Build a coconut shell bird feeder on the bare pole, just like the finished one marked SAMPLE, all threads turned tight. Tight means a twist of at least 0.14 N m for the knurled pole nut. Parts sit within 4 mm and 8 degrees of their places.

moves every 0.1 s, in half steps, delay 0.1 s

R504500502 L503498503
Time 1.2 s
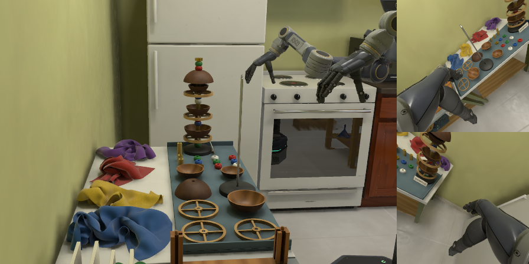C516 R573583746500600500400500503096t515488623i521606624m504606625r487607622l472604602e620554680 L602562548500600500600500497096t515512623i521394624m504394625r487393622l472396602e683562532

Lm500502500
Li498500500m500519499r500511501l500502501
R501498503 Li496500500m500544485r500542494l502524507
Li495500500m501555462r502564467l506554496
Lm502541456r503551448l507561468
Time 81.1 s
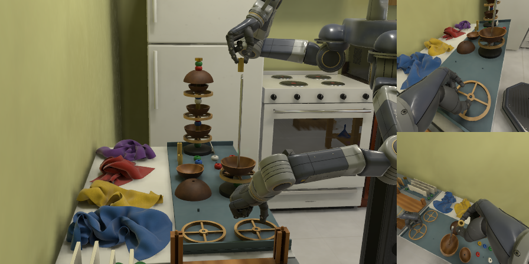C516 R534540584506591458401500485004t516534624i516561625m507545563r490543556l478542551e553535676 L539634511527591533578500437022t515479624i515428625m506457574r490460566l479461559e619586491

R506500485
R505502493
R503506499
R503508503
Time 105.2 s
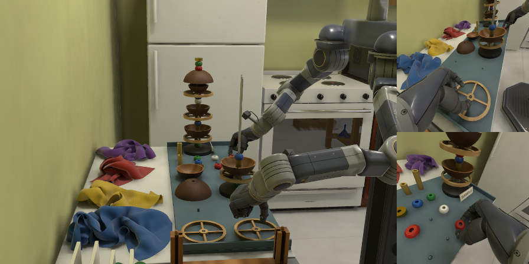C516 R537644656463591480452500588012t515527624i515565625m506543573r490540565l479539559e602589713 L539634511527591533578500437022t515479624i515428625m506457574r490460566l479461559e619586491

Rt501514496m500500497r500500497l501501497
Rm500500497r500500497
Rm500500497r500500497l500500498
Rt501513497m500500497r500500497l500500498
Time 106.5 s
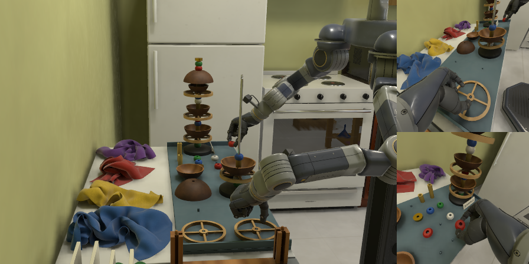C516 R535626650465591476444500583012t515528624i515564625m507544563r490542556l478541551e597586713 L539634511527591533578500437022t515479624i515428625m506457574r490460566l479461559e619586491

R484416432500466500500e437474479
R487416431500464500500e437470474
R489416430499464502500e438466473
R491416431499464502500e439460471
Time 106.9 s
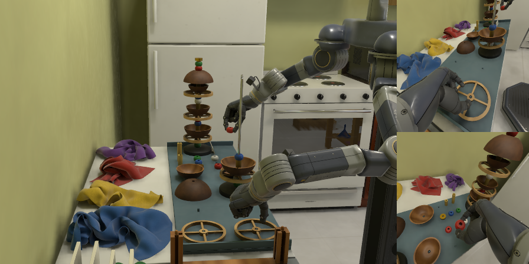C516 R532607635473591468424500566012t515528624i515564625m507545562r490543556l478542551e583580708 L539634511527591533578500437022t515479624i515428625m506457574r490460566l479461559e619586491

R493416431500464500500e442456468 L502498501
R497414433500466500500e445456467
R500412435499466502500e449452467
R502412435497466501500e454450465
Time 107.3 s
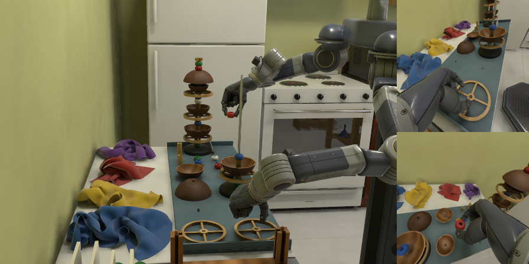C516 R531589619482591463410500544012t515528624i515564625m507545562r490543556l478542551e570570701 L539634511527591533578500437022t515479624i515428625m506457574r490460566l479461559e619586491

R502410435498466499500e457450464
R504412436500464500500e460450456
R506412437500464500500e465450456
R507412435497466501500e469450456
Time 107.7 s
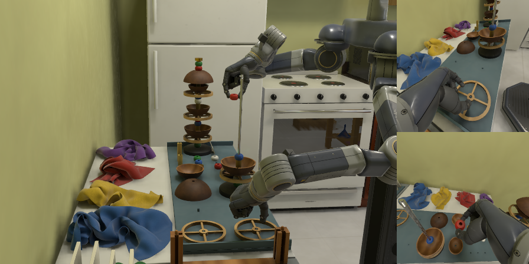C516 R531569605492591459402500518012t515528624i515564625m507545562r490543556l478542551e560559692 L539634511527591533578500437022t515479624i515428625m506457574r490460566l479461559e619586491

R507412435497466501500e473450453
R506418442500468500500e476454455
R506426448500472500500e480460456
R504446462497480501500e489472467 Le497498501
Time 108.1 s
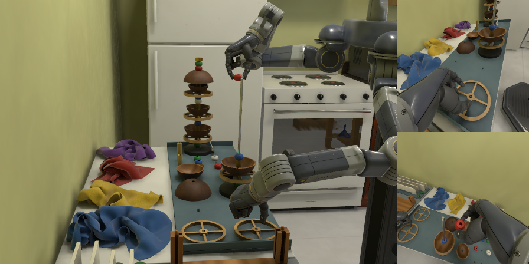C516 R533551591503591459400500494012t515528624i515564625m507545562r490543556l478542551e554547682 L539634511527591533578500437022t515479624i515428625m506457574r490460566l479461559e619587491

R503466477497488501500
R503484493
R502494501500498500500
hold
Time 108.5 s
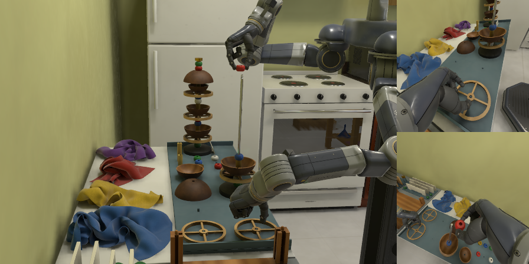C516 R533545586506591458401500486012t515528624i515564625m507545562r490543556l478542551e552543676 L539634511527591533578500437022t515479624i515428625m506457574r490460566l479461559e619586491

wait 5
R503500503
R502500505
hold
R503498503
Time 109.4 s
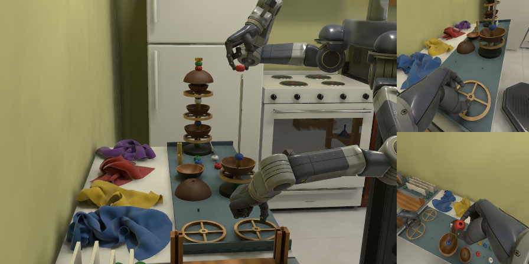C516 R533545586506591459401500485012t515528624i515564625m507545562r490543556l478542551e552543677 L539634511527591533578500437022t515479624i515428625m506457574r490460566l479461559e619586491

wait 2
R505498493
R507500484
R507500479
R505500478
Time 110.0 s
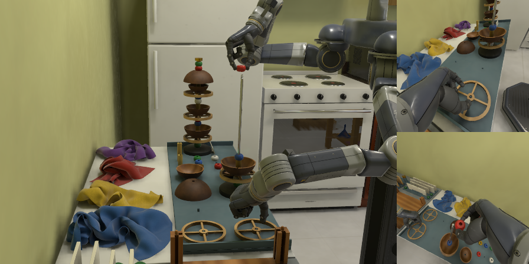C516 R534545584506591459401500485012t515528624i515564625m507545562r490543556l478542551e552542675 L539634511527591533578500437022t515479624i515428625m506457574r490460566l479461559e619586491

R505500485
R504502491
R503506499
R503510503
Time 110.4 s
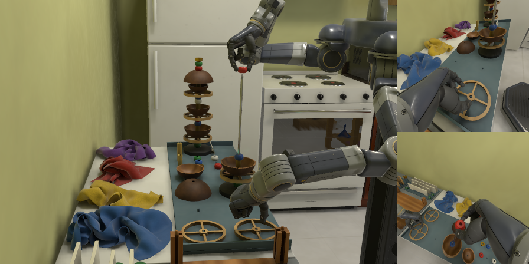C516 R534545580506591459401500485012t515528624i515564625m507545562r490543556l478542551e551542672 L539634510527591533578500437022t515479624i515428625m506457574r490460566l479461559e619586491

R503508503
R503506503
R503504503
hold
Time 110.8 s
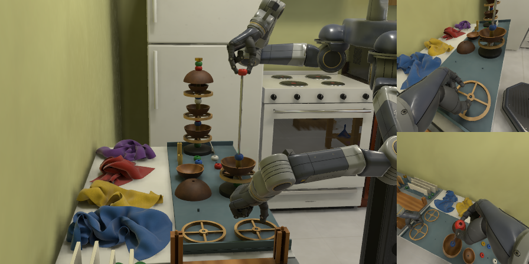C516 R534547580506591459401500485012t515528624i515564625m507545562r490543556l478542551e551543672 L539634511527591533578500437022t515479624i515428625m506457574r490460566l479461559e619586491

hold
hold
R501512503
R501530503
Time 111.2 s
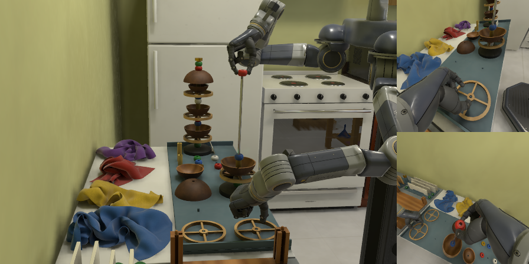C516 R534548580506591459401500485012t515528624i515564625m507545562r490543556l478542551e551543672 L539634511527591533578500437022t515479624i515428625m506457574r490460566l479461559e619586491

R503556503e505534519
R503580503
R503596503
R501606503e515568520
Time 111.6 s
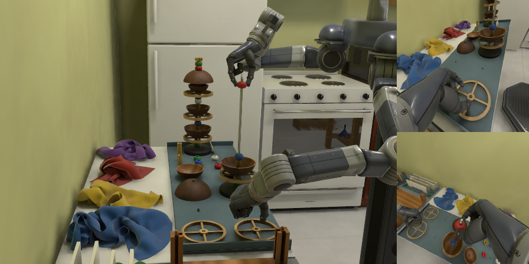C516 R534559580506591459401500485012t515528624i515564625m507545562r490543556l478542551e552551675 L539634511527591533578500437022t515479624i515428625m506457574r490460566l479461559e619586491

R502608501e519566521
R503608503e523566521
R503608503e526566520
R503608503e529562519
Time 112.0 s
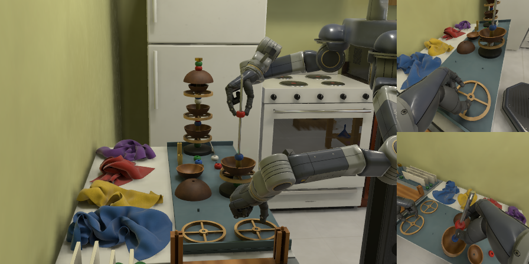C516 R534583580506591459401500485012t515528624i515564625m507545562r490543556l478542551e556565679 L539634511527591533578500437022t515479624i515428625m506457574r490460566l479461559e619586491

R504602502e528556515
R502590501e526548509
R501564503
R501538503t500511498i501490498
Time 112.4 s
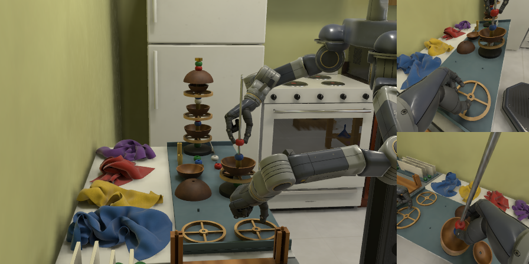C516 R534605580506591459401500485012t515528624i515564625m507545562r490543556l478542551e562577683 L539634511527591533578500437022t515479624i515428625m506457574r490460566l479461559e619586491

R503516503t500504499i500497499
R503504503t500499500i500501500
Rt500497500i500502500
Rt500497500i500503500
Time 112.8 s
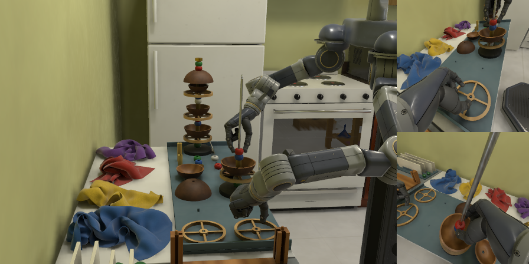C516 R534611580506591458401500485013t515527624i515566625m507545562r490543556l478542551e564581683 L539634511527591533578500437022t515479624i515428625m506457574r490460566l479461559e619586491

Rt500496500i500504500
Rt500495500i500506500m500499505r500498504l500498504
Rm500498507l500499503
Rm500499508r500498507l501498506
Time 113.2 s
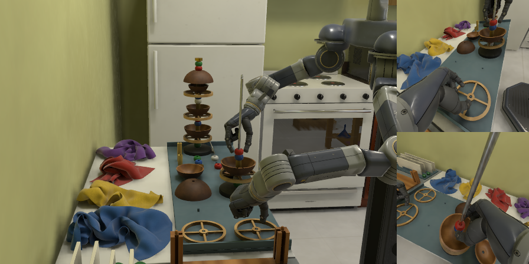C516 R534611580506591459401500485020t515523624i515570625m507545563r490543556l478541551e564581683 L539634511527591533578500437022t515479624i515428625m506457574r490460566l479461559e619586491

Rm500500506r500500504
Rm499500505r500500504l500500503
Rr500500502l500500502
Rr500500502l500500502
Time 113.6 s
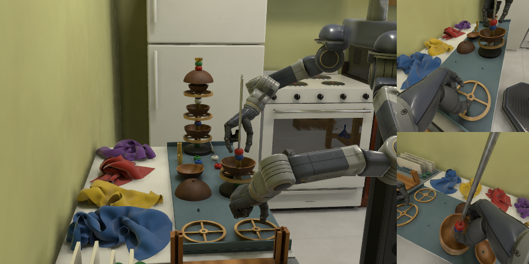C516 R534611580506591459401500485023t514520624i515573625m507544572r490541563l479539557e564581683 L539634511527591533578500437022t515479624i515428625m506457574r490460566l479461559e619586491

Rm500500501
Rr500499501
R501498503r500499501 L503500503
R501488507 L505510504
R501476513r500500501 L508522506
R501468518 L509532509
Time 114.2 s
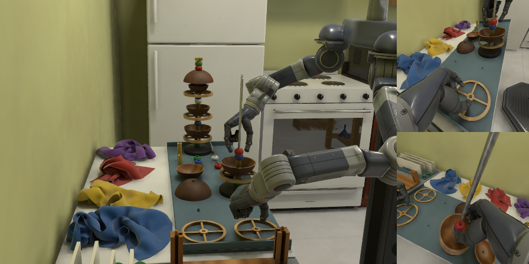C516 R534610581506591459401500485023t514520624i515573625m506543574r490540565l478539559e564580683 L539635511527591533578500437022t515479624i515428625m506457574r490460566l479461559e619587491

R497466523501498503500e498480519 L509538510
R492484529502496510500e505484524 L509536510
R486504536506492516500 L508526508t500495500i500504500
R481524544509490524500 L505512504
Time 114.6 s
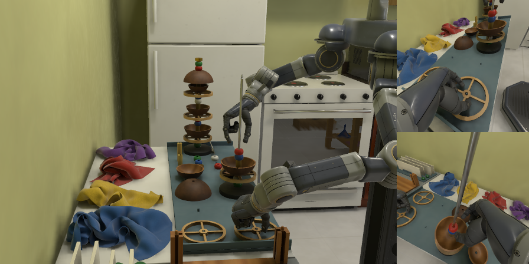C516 R533604585504591459401497484023t514520624i515573625m506543574r490540566l478539559e564577687 L541643512527591533578500437022t515479624i515428625m506457574r490460566l479461559e620590493

R474536550509488530500 L503502503t500495500i500504500
R472544553510488533500e546516549 Lt500495500i500504500
R471546555511488533500e548514550 Lt500495500i500504500
R471544555510490533500e556518547 Lt500495500i500505500e497494497
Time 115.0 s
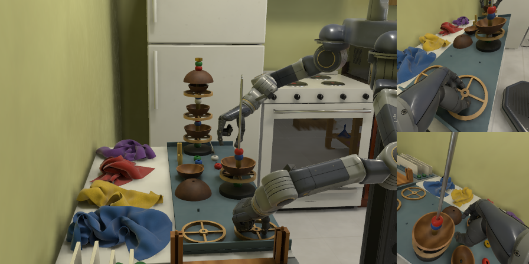C516 R527611596488593466406478475023t514520624i515573625m506543574r490540566l478539559e572579698 L542644513527591533578500437016t516475625i515432625m506457574r490460566l479461559e621591494

R470542559509490535500e563524541 Lt499494500i500505500
R471542560508492536500e572532536 Lt499494500i500505500
R473542560506492536500e580542527 Lt499497499i500502499
R473540556505494533500 Lt500491497i501507498m500500499r500500499l500500499
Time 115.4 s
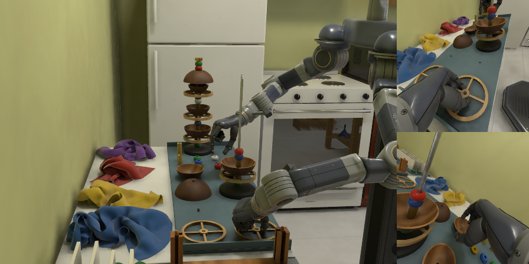C516 R519621608466589471416457466023t514520624i515573625m506543574r490540566l478539559e586585707 L541644513527591532578499437011t516472625i515436626m506457574r490460566l479461559e621590493

R475540548503496528500 Lt500486495i502512496m500500497r500500497l500500497
R481534529503498519500 Lt500484495i502513496
R485526513501498512500 Li502514496m500500497r500500497
R491512505 Lm500500497r500500497l501499498
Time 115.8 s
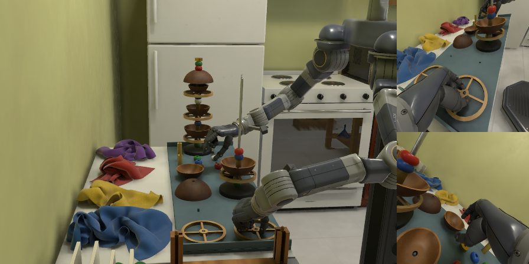C516 R513629618450582472428443462023t514520624i515573625m506543574r490540566l478539559e602595707 L541645513527591532578499437008t516470624i516437625m506457572r490460563l479460557e621591493

Lm500500497l501499498
L502500501m500500497r500500497l500499498
hold
Lm500500497r500499497l500500498
hold
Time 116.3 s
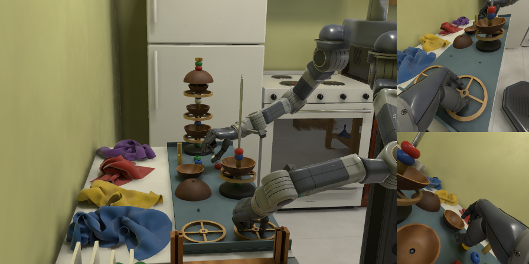C516 R512631618448581472429441461023t514520624i515573625m506543574r490540566l478539559e604598706 L541645513527591533578500437008t516470624i516437625m506456567r491460559l479459554e621591493

R501500498 Lm500500497l500499498
hold
Lt501487496m500499498r499499499l500499498
R502498501
hold
Lr500498499
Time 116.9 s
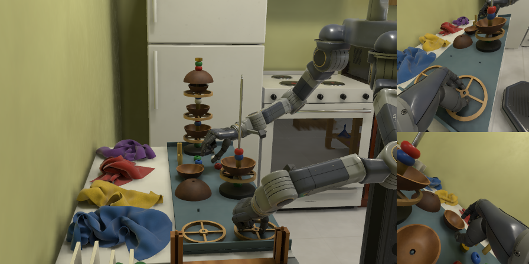C516 R512631618448581472429441461023t514520624i515573625m506543574r490540566l478539559e604598705 L541645513527591533578500437008t516470624i516437625m506455563r490458556l478458551e621591493

Rt501499501i500502501m500500501
Rt500492501i501509501m500501509
Rt500481501i503520501m499514534
Rt500475500i506526499m499537547
Rt501477498i506522498m500558539
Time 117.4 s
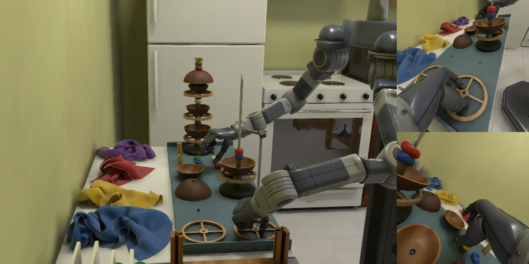C516 R512631618448581472429441461045t514508626i517588627m505548598r490540566l478539559e604598705 L541645513527591533578500437008t516470624i516437625m506455563r490457556l478458551e621591493

Rt501485497i506513497m501544517
Rm501529502
Rm501512499
hold
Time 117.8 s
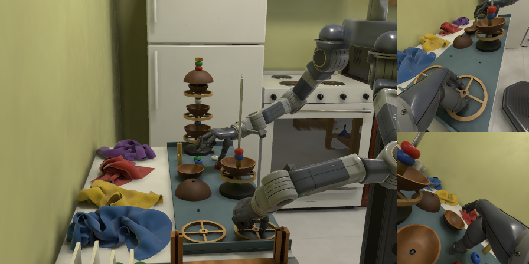C516 R512631618448581472429441461096t515489623i523603625m506602625r490540566l478539559e604598705 L541645513527591533578500437008t516470624i516437625m506455563r490457556l478458551e621591493

hold
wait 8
Rt500504501i500501500m500498500 L502488501t502487497
Rt500515502i500492500m500490500 L502472501
Rt500517501i500490500m500488500 L500446504
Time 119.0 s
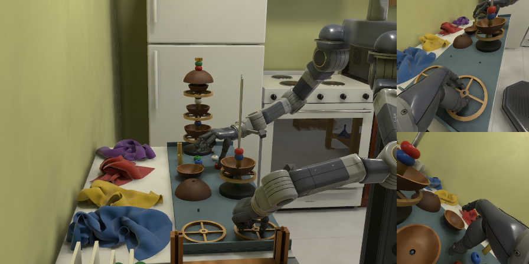C516 R512631618448581472429441461096t515489623i524602625m506606625r490540566l478539559e604598705 L541644513527591533578500437008t516470624i516437625m506455563r490457556l478458551e621590493

Rt499514500i500490499m500488500 L498424510
Rt499510500i500490500m500488500 L494410519e498470479
Rt500514500i500489500m500488500 L492402529e492466479
Rt500516500i500488500m500488500 L487400538e486466483
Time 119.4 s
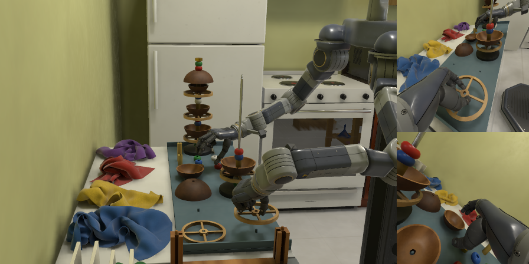C516 R512631618448581472429441461069t515507624i523590625m506591625r490540566l478539559e604598706 L541629515527591532578500437009t517470624i516437625m506455563r490457556l478458551e621586490

Ri500489500m500488500 L483402543502498501500e478466486
Rt500509500i500488500m500488500 L483404543e473464488
Rt500508500i500488500m500488500 L481402542e467460490
Rt500508500i500489500m500488500 L482402540e462456492
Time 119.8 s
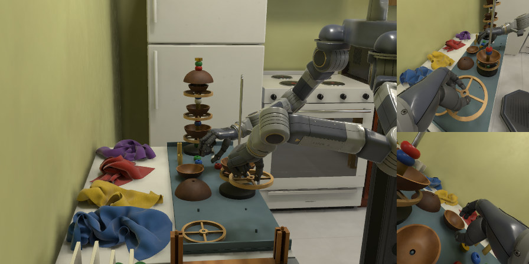C516 R511631618448581472429441461038t515522624i523575626m506576625r490540566l478539559e604598706 L537608523526591533578500438009t517470624i516437625m506455563r490457556l478458551e618579486

Rt500503499i500497499m500498499r500500499 L482402536500498500500e461452494
Rt500501500i500497500m500497500r500499500 L483400534e461446494
Rt500502499i500498499m500498499r500500499 L485400533e460446497
Rt501508498i500494499m500494499r500500498l501500499 L486400536e458444501
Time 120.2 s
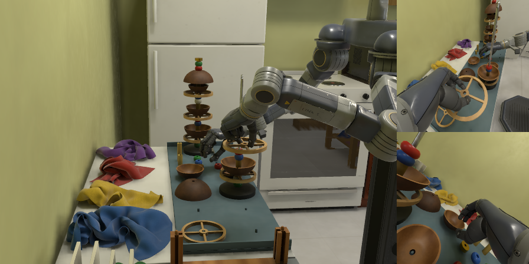C516 R511631618448581472429441461023t515528624i523566625m506567625r490540566l478539559e604598705 L533586531526591533579500439009t517470624i516437625m506455563r490457556l478458551e610568485

Rt500501500i500499500m500499500r500501500l501500501 L487400538e458442506
Rt500503500i500499500m500499500r500500499l501500500 L490404543e458444510
Rt500497502i500502501m500501501r500500501l500500501 L493408551e459440513
Rt500502500i500499500m500498500 L496416564
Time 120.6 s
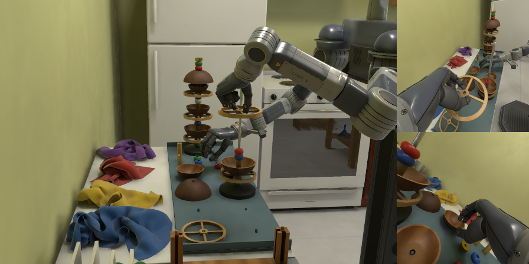C516 R511631618448581472429441461016t515532624i524563625m506564625r490541565l479539559e604598705 L529565539526591533579500438009t517470624i516437625m506455563r490457556l478458551e601555485

Rt500498500i500501500m500500501r500500501 L500422574
Rt500498500 L505432583
Rm500501500 L507440588e461458529
L509454589500502500500e466462529
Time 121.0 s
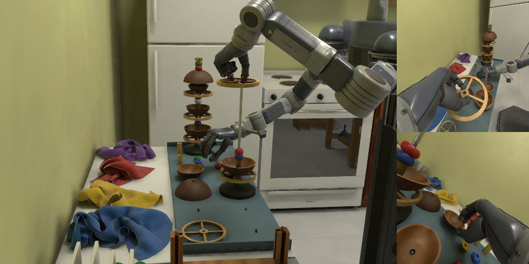C516 R511631618448581472429441461017t515531624i524563625m506563626r490540566l479539560e604598706 L529548555526591533579500438009t517470624i516437625m506455563r490457556l478458551e592544490

L509468583e467470529
L507490562e478488521
L506510540e486504511
L503520517502500501500e497512501
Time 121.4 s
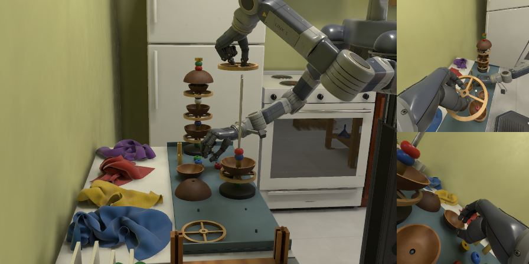C516 R512631618448581472429441461019t515530624i524564625m506564625r490540566l479539560e604598705 L530541572526591532578499438009t517470624i516437625m506455563r490457556l478458551e586538496

L505522504
L503516499
hold
hold
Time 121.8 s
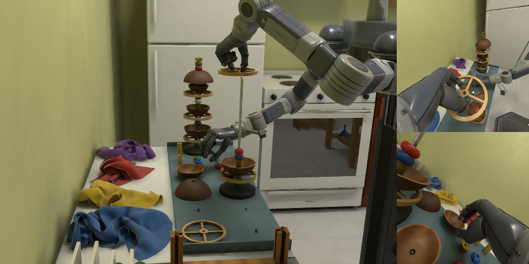C516 R512631618448581472429441461019t515530624i524564625m506564625r490540566l479539560e604598706 L530546574526591533578500438009t517470624i516437625m506455563r490457556l478458551e586540495

hold
L504498500
hold
hold
hold
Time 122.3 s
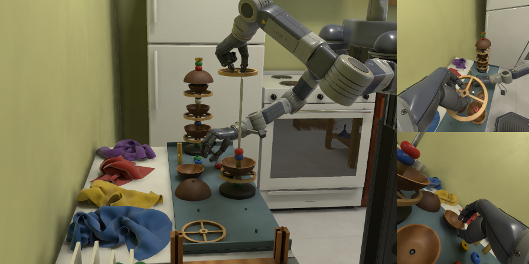C516 R512631618448581472429441461019t515530624i524564625m506564625r490540566l479539560e604598706 L530546574526591533578500438009t517470624i516437625m506455563r490457556l478458551e586540495

hold
hold
L503500499
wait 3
L508498508
L515500515
L518500519
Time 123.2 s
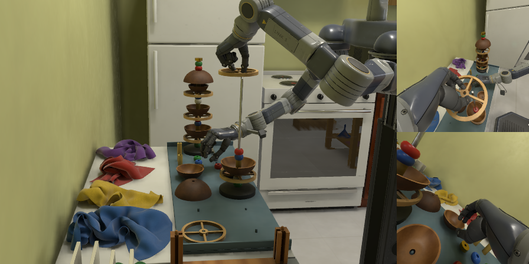C516 R511631618448581472429441461019t515530624i524564625m506564625r490540566l479539560e604598706 L531546575526591533578500438009t517470624i516437625m506455563r490457556l478458551e586540495

L518500519
L513500515
L509502509
L505506504
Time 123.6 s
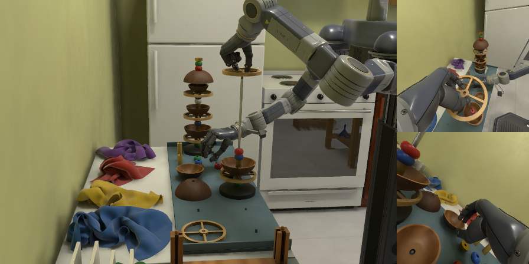C516 R512631618448581472429441461019t515530624i524564625m506564625r490540566l479539560e604598706 L534546579526591533578500438009t517470624i516437625m506455563r490457556l478458551e586540495

L502508501
L503508499
L503508499
hold
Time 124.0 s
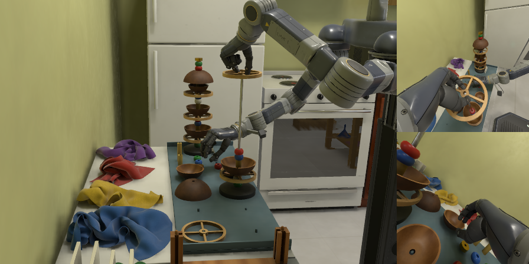C516 R511631618448581472429441461019t515530624i524564625m506564625r490540566l479539560e604598706 L534548579526591533578500438009t517470624i516437625m506455563r490457556l478458551e586542495

hold
hold
L504510502
L504526502
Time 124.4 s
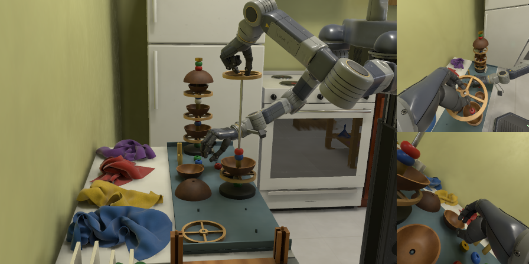C516 R512631618448581472429441461019t515530624i524564625m506564625r490540566l479539560e604598706 L534549579526591533578500438009t517470624i516437625m506455563r490457556l478458551e586542495

L503550499e510528493
L501574498e513542490
L503590499e515552491
L503600499e515560496
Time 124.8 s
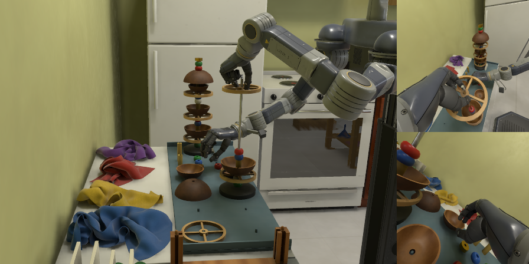C516 R512631618448581472429441461019t515530624i524564625m506564625r490540566l479539560e604598705 L534562579526591533578500437009t517470624i516437625m506455563r490457556l478458551e588548493

L503602499e519564495
L502602501e521560498
L503604499t500487496i502514495e522558501
L503602499e523558503
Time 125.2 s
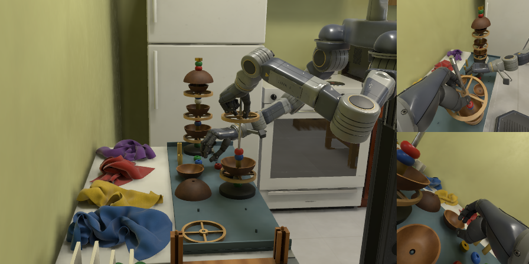C516 R511631618448581472429441461019t515530624i524564625m506564625r490540566l479539560e604598706 L534584579526591533578500438009t517470624i516437625m506455563r490457556l478458551e592562492

L503592499e519552506
L502582501e516544509
L502560501
L503536499t500490498i501510497
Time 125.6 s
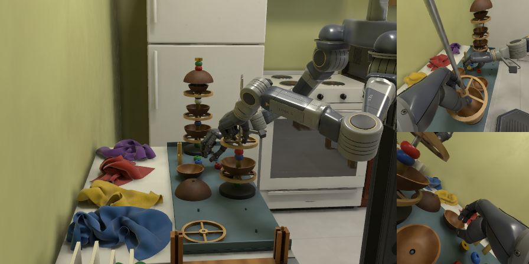C516 R512631618448581472429441461019t515530624i524564625m506564625r490540566l479539560e604598706 L534604579527591533578500437009t517470624i516438625m506455563r490457556l478458551e597573493

L503514499t500497499i500503499
Lt500501500i500499500
Lt500502500i500498500
Lt500503500i500497500
Lt500504500i500496500
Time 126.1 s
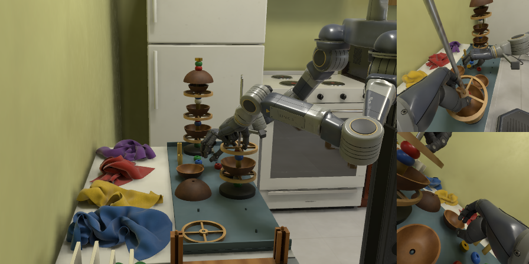C516 R512631618448581472429441461019t515530624i524564625m506564625r490540566l479539560e604598705 L534607579526591533578500438012t516472625i516436625m506455563r490457556l478458551e598576494

Lt500505500i500495500m500501505r500502504l500502504
Lt499503500m500500506r500501503l500501503
Lt499502500i499497500m500500506r500502507l501502506
Lm500500506r500500504l500501503
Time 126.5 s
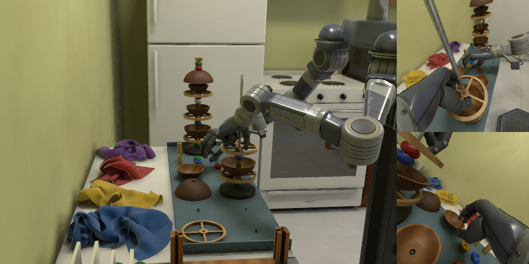C516 R511631618448581472429441461019t515530624i524564625m506564625r490540566l479539560e604598705 L534607579526591533578500438018t516477625i516430625m506456567r490458559l478460553e598576494

Lm500501505r500500504
Lr500500502l500500502
Lr500500502
hold
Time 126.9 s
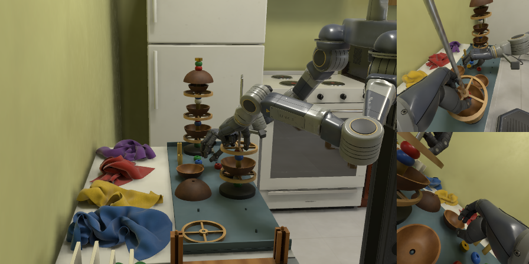C516 R512631618448581472429441461019t515530624i524564625m506564625r490540566l479539560e604598705 L534607579526591533578500438020t516477625i515429625m506457573r490459564l478461557e598576494

Lr500501501l501500502
R501500498 L502498501r500501501
R495510496 L502488501r500501501
R488522493 L501474498t500499500
R483530490 L494460493t500494499i501505499
